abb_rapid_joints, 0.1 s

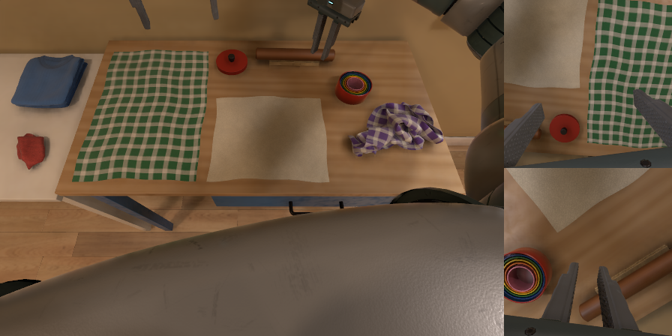R joints 74 47 -73 88 -101 95 -84, 663 -348 965, 0 0 -100, 84 54 0, 28. L joints 96 16 -78 90 -84 104 -105, 609 23 1162, 0 0 -100, 0 100 0, 128. Torso joints 769. Base. Head -13 66. Camera 115 -15 1470, 39 -9 -92, -22 -98 0
T_ROB_R: MoveAbsJ [73.9,47.0,-72.9,87.7,-101.2,94.7,-84.0], vmax, fine, tool0;
T_ROB_R: g_MoveTo 28.0;
T_ROB_L: MoveAbsJ [96.3,16.4,-77.6,89.9,-83.9,104.2,-105.1], vmax, fine, tool0;
T_ROB_L: g_MoveTo 128.0;
Set_torso [769.2];
Set_base [0.0,0.0,0.0];
Set_head [-12.7,66.0];

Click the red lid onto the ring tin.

T_ROB_R: MoveAbsJ [75.7,39.7,-73.5,82.6,-102.4,95.5,-81.9], vmax, fine, tool0;
T_ROB_R: g_MoveTo 34.0;
